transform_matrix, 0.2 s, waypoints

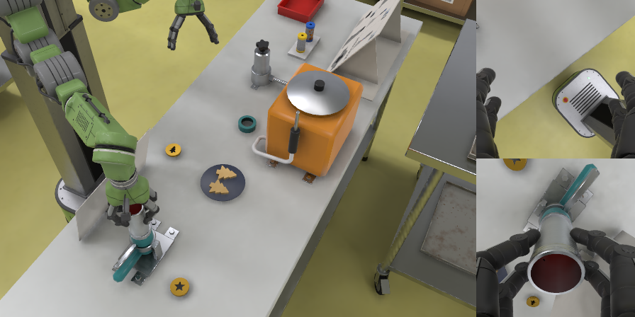R 545 -460 183, 0 0 -100, -83 -56 0, 31, tips 18 -23 146, 18 23 146, -18 22 146, -18 -20 146. L 335 196 138, 27 -41 -87, -68 -73 13, 126, tips 18 74 147, 18 -74 147, -18 -74 147, -18 74 147. Base. Camera 1018 -895 1187, -26 55 -80, 90 43 0
right matrix: 0.556 -0.831 -0.003 0.545 -0.831 -0.556 0.004 -0.460 -0.005 0.000 -1.000 0.183; gripper: 0.031; thumb: 0.018 -0.023 0.146; index: 0.018 0.023 0.146; middle: -0.018 0.022 0.146; ring: -0.018 -0.020 0.146
left matrix: 0.685 -0.675 0.273 0.335 -0.554 -0.727 -0.405 0.196 0.472 0.126 -0.872 0.138; gripper: 0.126; thumb: 0.018 0.074 0.147; index: 0.018 -0.074 0.147; middle: -0.018 -0.074 0.147; ring: -0.018 0.074 0.147
base: 0.000 0.000 0.000

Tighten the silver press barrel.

right matrix: 0.551 -0.835 -0.004 0.545 -0.835 -0.551 0.002 -0.461 -0.004 0.002 -1.000 0.184; gripper: 0.036; thumb: 0.018 -0.026 0.147; index: 0.018 0.026 0.146; middle: -0.018 0.025 0.146; ring: -0.018 -0.022 0.146
left matrix: 0.685 -0.675 0.274 0.335 -0.554 -0.727 -0.405 0.196 0.473 0.126 -0.872 0.138
